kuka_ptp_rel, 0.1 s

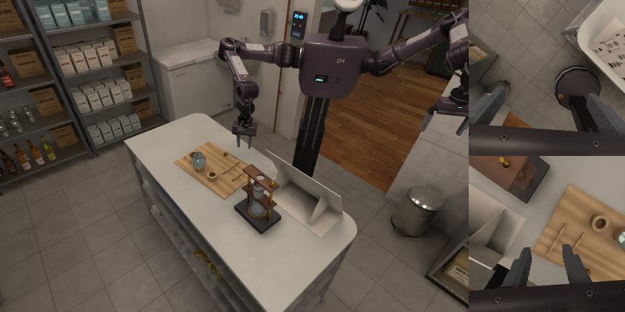R joints 116 63 -129 103 -73 8 124, 457 -353 311, 0 0 -100, 6 -100 0, 41. L joints -23 139 22 90 -78 44 115, 482 394 535, 0 0 -100, 0 -100 0, 110. Torso joints 919. Base. Camera 1441 -170 1087, -74 -18 -65, -23 97 0

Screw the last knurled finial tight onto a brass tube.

R: PTP_REL {A1 -1.66, A2 3.24, A3 -0.17, A4 0.79, A5 0.79, A6 -2.28, A7 -6.01}
L: PTP_REL {A1 0.03, A2 0.11, A3 -0.01, A4 -0.12, A5 -0.08, A6 0.13, A7 -0.11}
SET_torso({t1 -0.9})
